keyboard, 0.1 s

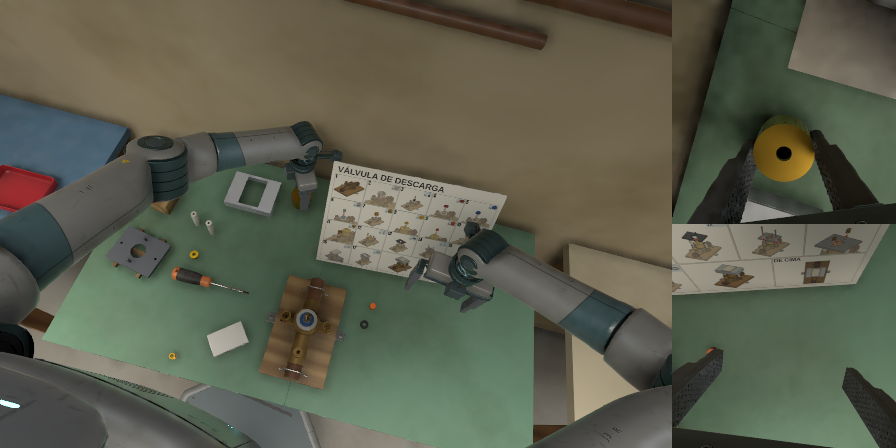R 327 888 268, 0 100 0, 93 0 -37, 128. L 0 1007 588, 0 100 0, 25 0 -97, 57. Base. Camera 1037, 9 89 45, 100 -10 0

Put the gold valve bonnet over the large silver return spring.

L> r6 s1 x10
